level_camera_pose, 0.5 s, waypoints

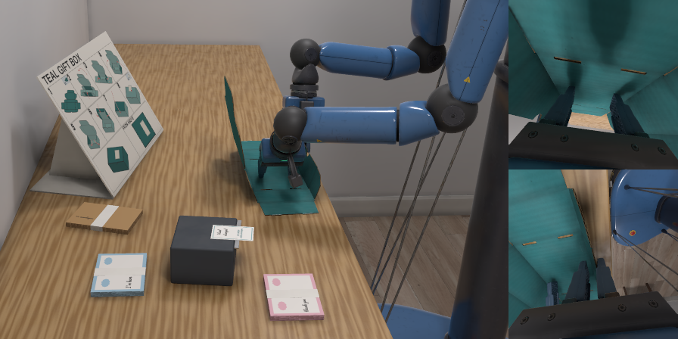R 140 642 1566, 0 96 -27, 99 3 13, 16. L 76 672 1487, -9 76 64, -99 0 -13, 60. Base. Camera 1492, 2 41 91, 100 -4 0
R535660641500596473599503513016 L519668622491576564401500487060 B500500500

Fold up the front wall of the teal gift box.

R535661641500596474599503513000 L520669622492576564401501487060
